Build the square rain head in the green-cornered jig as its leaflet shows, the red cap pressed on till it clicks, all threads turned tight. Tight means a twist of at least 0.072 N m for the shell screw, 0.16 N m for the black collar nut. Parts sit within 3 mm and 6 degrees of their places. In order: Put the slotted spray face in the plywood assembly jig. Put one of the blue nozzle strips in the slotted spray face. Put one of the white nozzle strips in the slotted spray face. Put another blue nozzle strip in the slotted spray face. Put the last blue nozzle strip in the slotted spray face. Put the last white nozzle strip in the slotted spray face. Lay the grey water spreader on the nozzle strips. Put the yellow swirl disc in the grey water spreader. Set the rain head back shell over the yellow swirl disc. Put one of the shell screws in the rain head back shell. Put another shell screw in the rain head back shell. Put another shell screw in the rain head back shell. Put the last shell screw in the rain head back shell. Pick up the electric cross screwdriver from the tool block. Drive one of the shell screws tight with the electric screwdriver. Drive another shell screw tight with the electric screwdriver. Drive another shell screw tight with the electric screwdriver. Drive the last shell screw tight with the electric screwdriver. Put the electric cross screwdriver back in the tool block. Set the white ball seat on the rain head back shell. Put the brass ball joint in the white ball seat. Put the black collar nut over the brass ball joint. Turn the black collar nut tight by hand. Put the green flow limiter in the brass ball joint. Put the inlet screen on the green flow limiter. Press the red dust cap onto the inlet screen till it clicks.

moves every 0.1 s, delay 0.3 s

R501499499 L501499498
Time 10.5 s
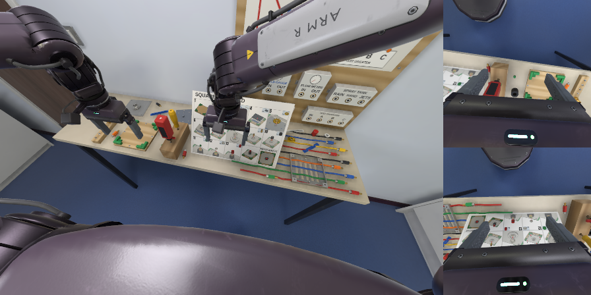C554 R502600331500600500401500516110e550492277 L415597335500600500401500516110e387506268

hold
L499500498
L497501497501499499500
L494502496501498499500
L492503494501497499500
L491505493501497498500
L491507491501497497500
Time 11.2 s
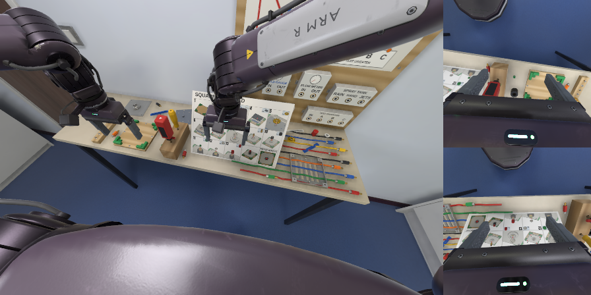C554 R502600331500600500401500516110e550492277 L413597334501600500401501514110e385508266

L491510490501497496500
L493512490500497496500
L495515489500497495500
L499518488500498494500
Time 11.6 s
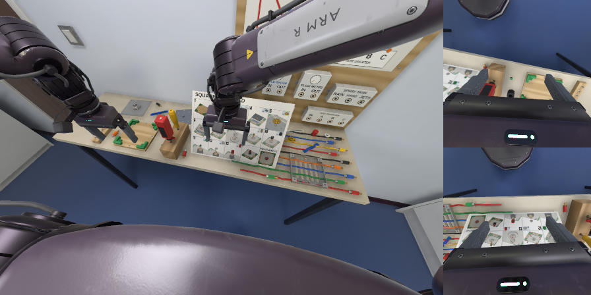C554 R502600331500600500401500516110e550492277 L409601331506600502401506509110e380514261

L505521488500499494500e488525492
L510523488500500494500e488530495
L516524489500502493500e489533498
L522524490500504492500e490536500
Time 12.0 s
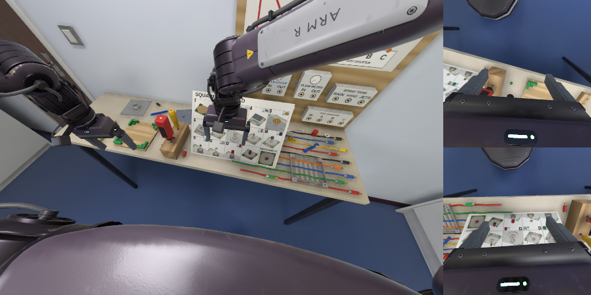C554 R502600331500600500401500516110e550492277 L409609327515599502401514506110e375522256

R501500498 L529525490499506492500e492537505
L535524491500508493500e496535510
L540521492500510494500e497535515
L544518493500512494500e501534519
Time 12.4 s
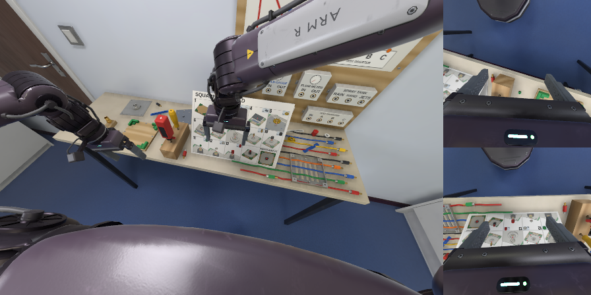C554 R502600331500600500401500516110e550492277 L418620323526596500404526512110e371537256

L546516493501513495500e504531522
L546514492501515496500e506529526
L545510492502517497500e509521529
L543507492503518499500e511514530
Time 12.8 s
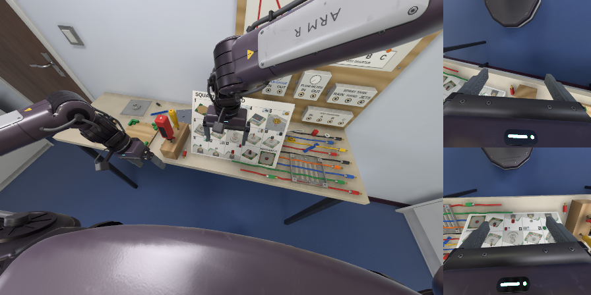C554 R502600331500600500401500516110e550492277 L436629320534594495410534528110e372551263

L539506491504518501500e514508533
L534505490504518502500e516505533
L528503491505518503500e516502530
L522503492505517505500e517496530
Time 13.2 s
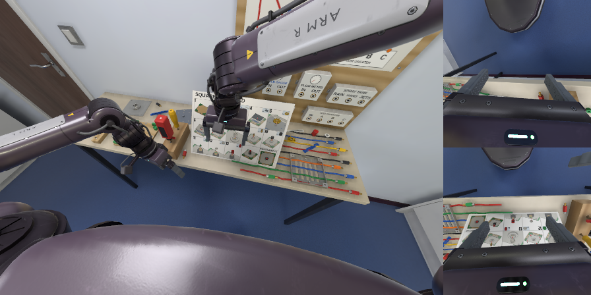C554 R502600331500600500401500516110e550492277 L455634317534593490422534552110e376558276

L517502493505516506500e518492529
L512502495506516506500e518490526
L507502496506515507500e517488523
L503501498506513507500e516487520
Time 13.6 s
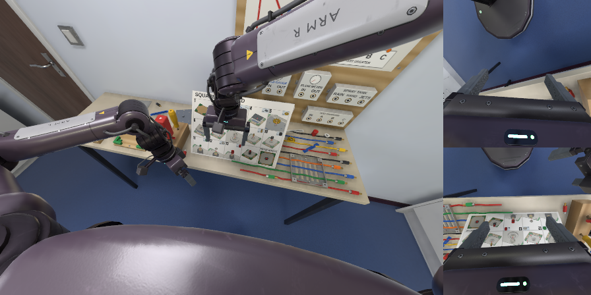C554 R502600330500600500401500516110e549492277 L465635314525596489437525573110e383556289

L501500499505512507500e515486518
Re498502502 L498500500505511507500e514486515
L496499501505509507500e513486512
R501499499 L496499501504507506500e512488510
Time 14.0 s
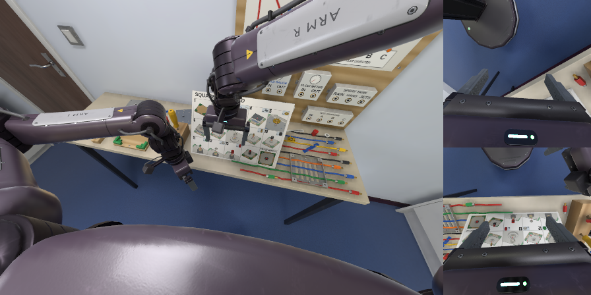C554 R502600330500600500401500516110e549492277 L466636313512599493452512587110e390551298

L497499501503506505500e509491508
L497499501502504504500
L498499501502502503500e504495504
hold
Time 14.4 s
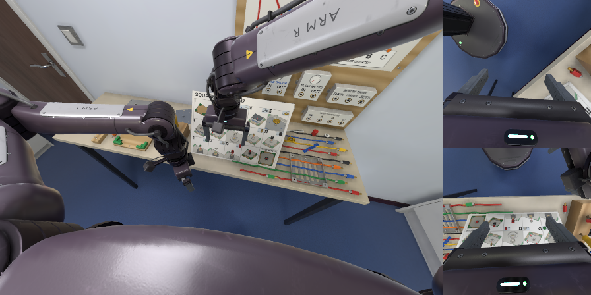C554 R502600331500600500401500516110e549492277 L464636314502600498462503592110e394545302

hold
L501499499500501500500
hold
B500500498
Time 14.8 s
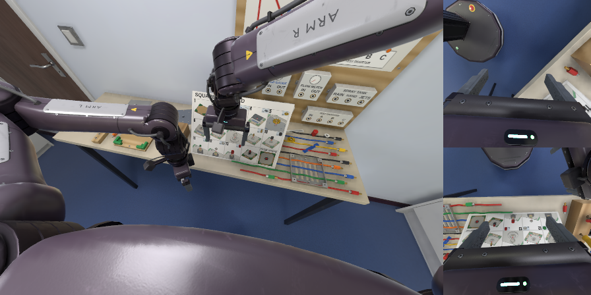C554 R502600331500600500401500516110e549492277 L463636315500600500464500593110e396544303

B500500490
B500499477
B500498463
B500498451
